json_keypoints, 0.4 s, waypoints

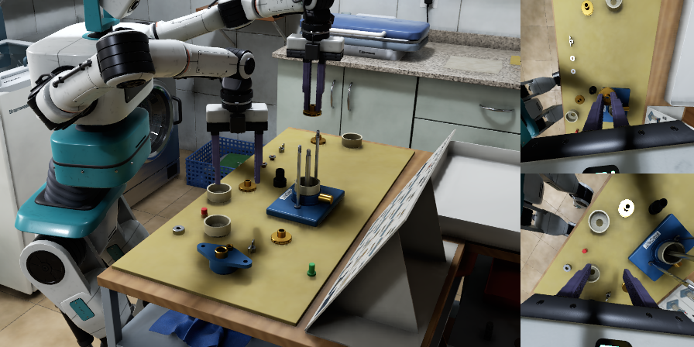R 409 -156 120, 0 0 -100, 98 21 0, 77. L 560 63 225, 0 0 -100, 99 -14 0, 17. Base. Camera 624 -1388 713, -12 90 -42, 99 13 1
{"right": {"points": [409.5, -155.4, 240.1, 362.3, -165.9, 120.2, 456.6, -145.7, 120.0]}, "left": {"points": [560.4, 63.1, 344.8, 578.6, 60.5, 224.8, 542.1, 65.7, 224.8]}, "base": [0.0, 0.0, 0.000]}

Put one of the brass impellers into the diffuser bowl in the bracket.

{"right": {"points": [409.3, -155.1, 239.3, 362.0, -165.7, 119.4, 456.4, -145.5, 119.3]}, "left": {"points": [560.6, 63.6, 344.9, 570.2, 62.1, 224.9, 550.4, 64.9, 225.0]}, "base": [0.0, 0.0, -0.013]}
